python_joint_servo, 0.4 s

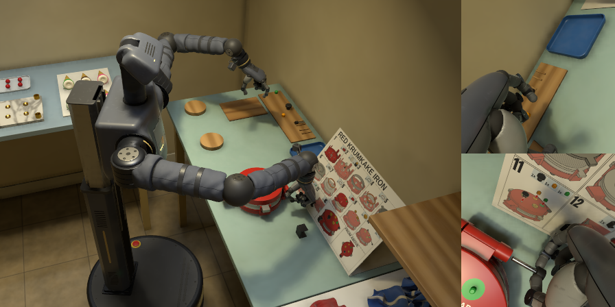R joints 92 17 -105 64 99 -73 32, 591 -72 49, -54 -7 -84, 81 23 -54, 3, tips 19 33 106, 19 58 108, 6 45 63, -10 43 56, -22 42 51. L joints 124 94 -112 120 83 -66 18, 452 402 184, 0 0 -100, -98 18 0, 42, tips 15 -7 118, 15 -86 120, 7 -43 74, -10 -40 66, -21 -39 59. Torso joints 683. Base. Camera 373 -1249 1295, 0 75 -66, 100 4 4
right.servo_j([1.604, 0.295, -1.827, 1.121, 1.728, -1.268, 0.566])
right.gripper.move(0.003)
right.move_thumb(0.019, 0.033, 0.106)
right.move_index(0.019, 0.058, 0.108)
right.move_middle(0.006, 0.045, 0.063)
right.move_ring(-0.010, 0.043, 0.056)
right.move_little(-0.022, 0.042, 0.051)
left.servo_j([2.167, 1.636, -1.955, 2.093, 1.453, -1.151, 0.311])
left.gripper.move(0.042)
left.move_thumb(0.015, -0.007, 0.118)
left.move_index(0.015, -0.086, 0.120)
left.move_middle(0.007, -0.043, 0.074)
left.move_ring(-0.010, -0.040, 0.066)
left.move_little(-0.021, -0.039, 0.059)
torso.move(0.683)
base.move(0.000, 0.000, 0.000)

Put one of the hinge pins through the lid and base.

right.servo_j([1.607, 0.285, -1.831, 1.121, 1.722, -1.274, 0.581])
right.gripper.move(0.000)
right.move_thumb(0.019, 0.048, 0.099)
right.move_index(0.021, 0.042, 0.098)
right.move_middle(0.007, 0.045, 0.063)
right.move_ring(-0.010, 0.042, 0.057)
right.move_little(-0.021, 0.042, 0.051)
left.move_ring(-0.010, -0.040, 0.065)
